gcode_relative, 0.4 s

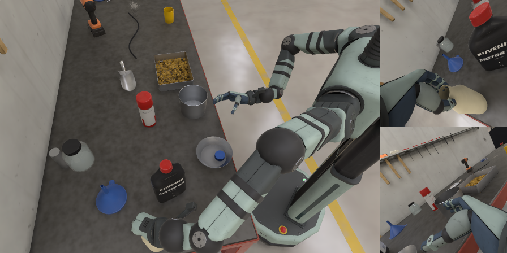R 439 121 101, 18 98 -10, 98 -18 1, 81, tips 13 -11 103, 18 88 105, 4 89 105, -11 90 103. L 355 698 183, 0 -1 -100, -99 -15 0, 29, tips 12 -19 104, 17 -59 105, 3 -60 106, -10 -53 102. Camera 161 775 910, 34 -48 -81, -83 -56 -1

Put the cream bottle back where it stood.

T2 G91 G1 X2.0 Y4.8 Z-10.4 A0.6 B-0.1 C0.9 S14.2
